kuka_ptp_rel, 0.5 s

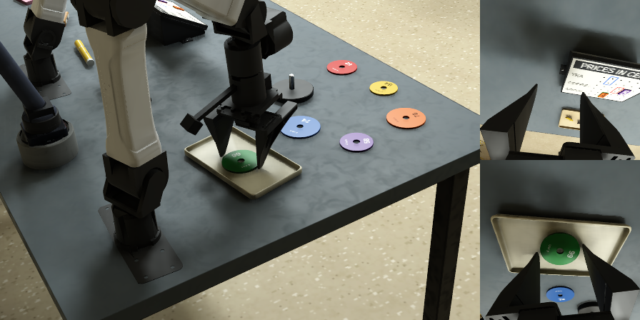R joints 23 2 126 48 90 -6, 277 -213 818, 6 3 -100, -49 87 -1, 75. L joints 0 27 73 82 88 2, 399 295 913, -4 -3 -100, -4 100 -3, 75. Camera -122 -1121 1485, 33 76 -56, 89 -44 -7

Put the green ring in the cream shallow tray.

R: PTP_REL {A1 0.00, A2 -3.84, A3 -10.58, A4 11.73, A5 0.18, A6 0.00}
